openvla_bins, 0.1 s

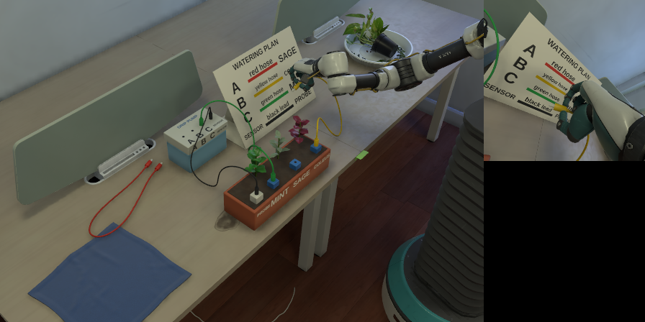R 198 -259 1886, -7 54 84, -60 -69 40, 2, tips 19 36 106, 21 60 108, 7 45 63, -10 42 56, -22 42 51. Base. Camera 1296, 0 -74 -68

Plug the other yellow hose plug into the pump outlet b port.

131 121 118 133 129 115 0 128 128 128 128 128 128 128 128 128 128 128 128 128 128 128 128 128 128
